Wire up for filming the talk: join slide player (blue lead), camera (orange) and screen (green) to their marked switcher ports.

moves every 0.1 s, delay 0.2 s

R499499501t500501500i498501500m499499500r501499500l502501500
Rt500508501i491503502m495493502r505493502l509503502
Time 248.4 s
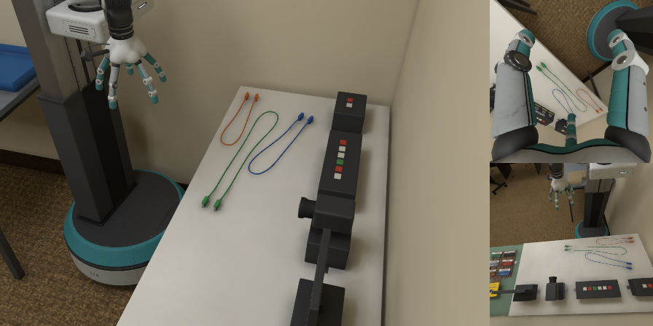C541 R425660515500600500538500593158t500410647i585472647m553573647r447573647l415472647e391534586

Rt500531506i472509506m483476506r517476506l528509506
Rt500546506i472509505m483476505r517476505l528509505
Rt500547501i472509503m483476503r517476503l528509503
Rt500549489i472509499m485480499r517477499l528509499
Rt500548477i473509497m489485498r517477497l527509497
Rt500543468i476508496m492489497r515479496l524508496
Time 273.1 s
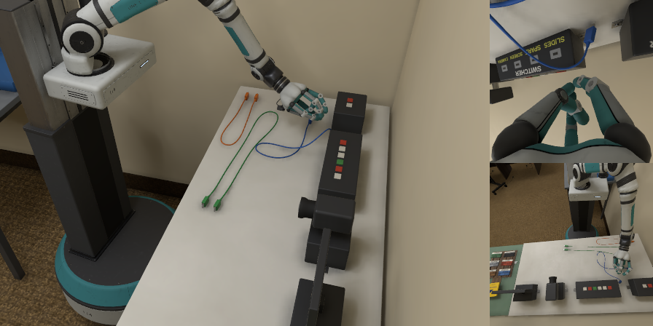C541 R562723565571550450563423512040t500528600i511501648m521528647r488517646l499499643e459609584

R473514493500510510500
R475513496501509510500
R478511498501507509500
R486506499500504505500
hold
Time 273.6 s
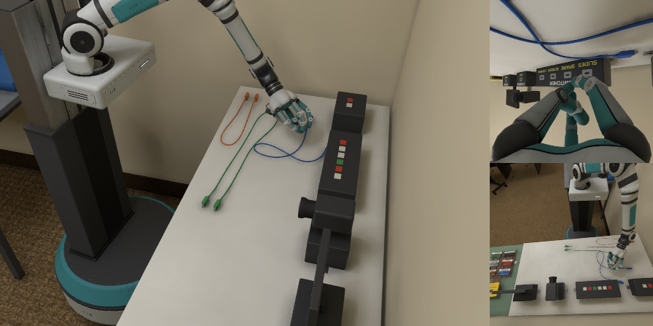C541 R547732561549561438577436499040t500528600i510499648m521528647r488517646l498498643e459610586

hold
hold
R500508498
R502516497
R510516494
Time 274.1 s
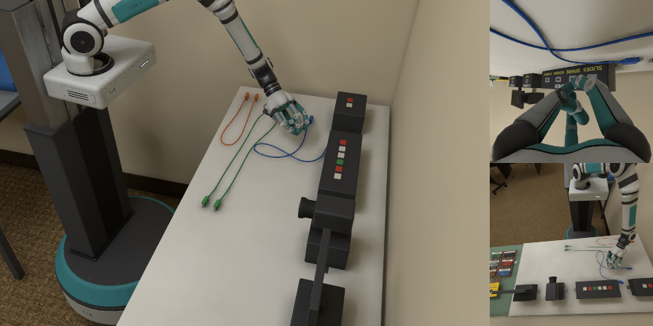C541 R545734561546562437579439497040t500528600i510499648m521528647r488517646l498498643e459610587

R518510491
R518506491
R515504492
R513503494
R510503495
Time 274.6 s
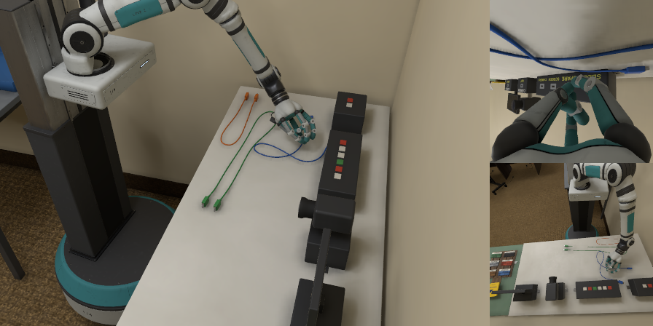C541 R553741557546562437579439497040t500528600i510499648m521528647r488517646l498498643e463619585

R505501497
R501499498
hold
hold
Ri510495501m494491500r492510501l488497504
Ri511494501m492489500r491511500l488497502
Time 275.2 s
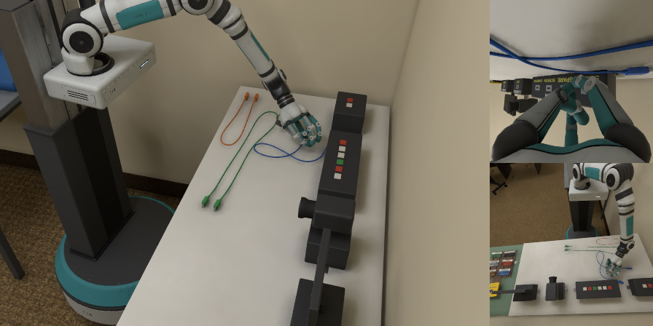C541 R557742556546562437579439497040t500528600i510499648m521528647r488517646l498498643e465623583

Ri509496500m492490500l488497502
Ri504498499l490497501
Rr499502500
Ri500500499
hold
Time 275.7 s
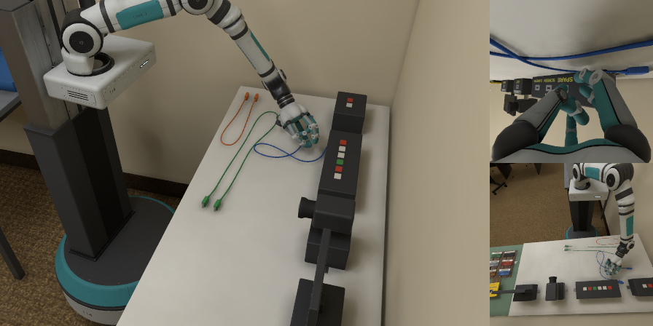C541 R557742556546562437579439497040t500528600i519494647m513518647r480527646l485495646e465623583

hold
hold
R493490503
R489482506500497498500
R490481510501490493500
R494485513502484489500
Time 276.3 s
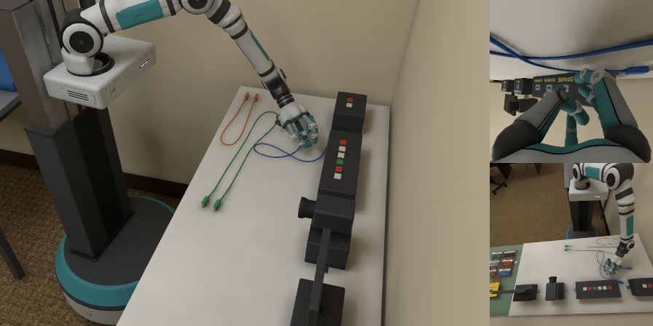C541 R556741556546562437579439497039t500528600i519494646m512517647r480528646l481494646e464621583

R496488515503482489500
R498491515504481490500
R500492515505480490500
R500493515506478493500
R501495515507477497500
